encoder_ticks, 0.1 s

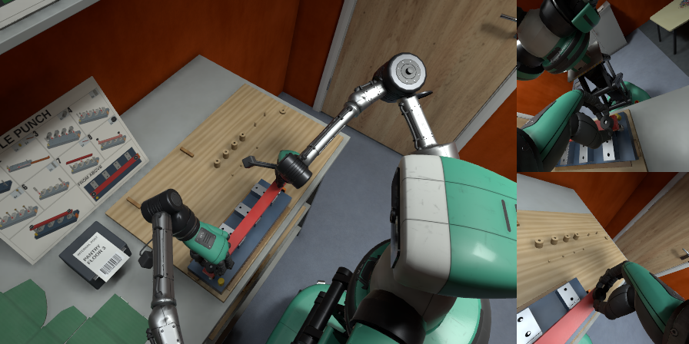R joints 133 33 -116 122 91 -102 147, 424 -141 964, 1 0 -100, 41 -91 0, 20, tips 15 28 125, 24 63 126, 6 63 125, -10 42 56, -22 42 51. L joints 115 43 -104 91 135 -104 -117, 427 166 965, -1 -1 -100, 97 24 -1, 21, tips 16 -28 124, 24 -64 126, 6 -63 125, -10 -43 56, -22 -42 51. Torso joints 207. Base. Camera 228 394 1813, 25 -50 -83, -83 -55 8
3567,2419,733,3440,3083,888,3723,20,15,28,125,24,63,126,6,63,125,-10,42,56,-22,42,51,3354,2532,863,3083,3579,867,722,21,16,-28,124,24,-64,126,6,-63,125,-10,-43,56,-22,-42,51,207,0,0,2048

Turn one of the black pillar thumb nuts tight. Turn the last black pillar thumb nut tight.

3575,2390,721,3410,3126,877,3766,5,18,42,121,22,55,123,6,57,123,-10,42,56,-21,41,52,3361,2465,860,3079,3509,767,519,6,16,-37,122,23,-58,124,6,-58,123,-11,-42,56,-21,-42,51,206,0,0,2048
